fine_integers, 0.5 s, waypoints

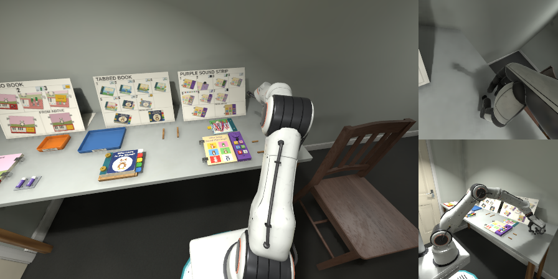R 718 -368 12, 0 0 -100, 38 -92 0, 6, tips 25 47 154, 25 87 157, 9 62 105, -14 57 94, -30 56 84. Base. Camera 23 140 639, 70 -13 -70, -19 -98 0
71785,-36771,1175,30791,6117,-59,639,2453,4675,15434,2514,8732,15693,891,6158,10516,-1377,5702,9403,-2996,5553,8441,0,0,0

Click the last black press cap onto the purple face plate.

71816,-36720,296,30762,6115,-25,650,2457,4659,15435,2508,8718,15681,885,6166,10536,-1379,5701,9407,-2964,5557,8452,7,6,0
